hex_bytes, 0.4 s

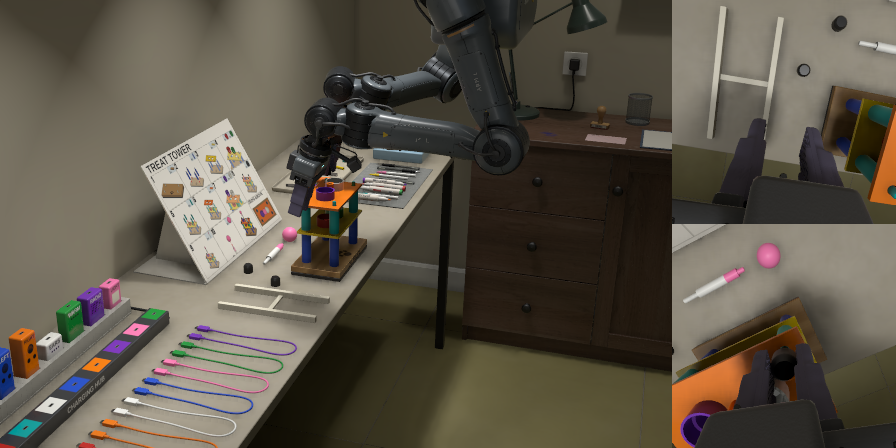R -20 715 2135, -14 99 10, 56 0 83, 21. L -77 717 1878, -26 96 9, 31 0 95, 30. Base. Camera 926, 0 37 93, 100 0 0

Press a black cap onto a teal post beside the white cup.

7EC7FF8837F57E87E9FF0800800800800800800ADA800800800
